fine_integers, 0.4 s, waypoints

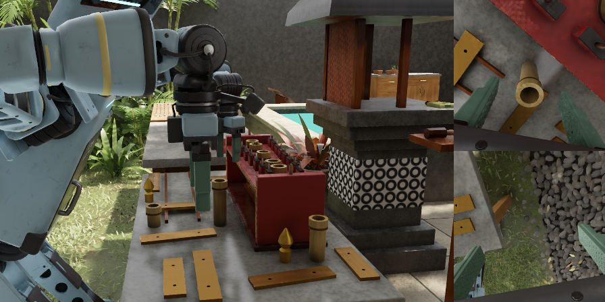R 351 -506 303, 0 0 -100, 0 -100 0, 110. L 483 121 209, 0 -1 -100, 46 -89 0, 70. Base. Camera 306 -1151 506, 13 97 -22, 99 -14 -1
35139,-50646,30348,31412,13,5,11000,48316,12104,20893,30473,7430,-7,6984,0,0,0

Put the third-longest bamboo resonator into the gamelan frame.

35148,-50656,30310,31414,15,0,11000,45279,9494,18151,30239,8147,-52,6984,-6,24,0
